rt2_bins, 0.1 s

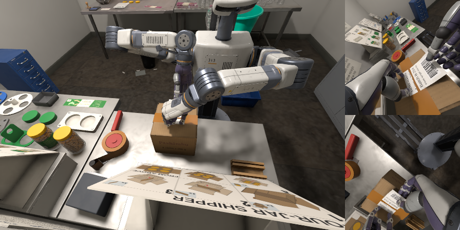R 412 -191 183, 87 -1 -50, -50 -8 -86, 14, tips 15 32 124, 21 61 125, 4 61 125, -12 62 122, -27 64 109. L 526 -186 164, 0 -1 -100, -4 100 -1, 21, tips 15 -21 124, 15 -72 125, 7 -43 74, -10 -40 66, -21 -39 59. Base. Camera 883 -111 635, -63 -14 -76, -16 99 -5

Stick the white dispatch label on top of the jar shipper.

0 129 128 127 128 128 128 219 128 128 128 128 128 128 128 128 128 128 128 128 128 128 128 128 128 128 128 128 128 171 128 128 128 128 128 128 128 128 128 128 128 128 128 128 128 128 128 128
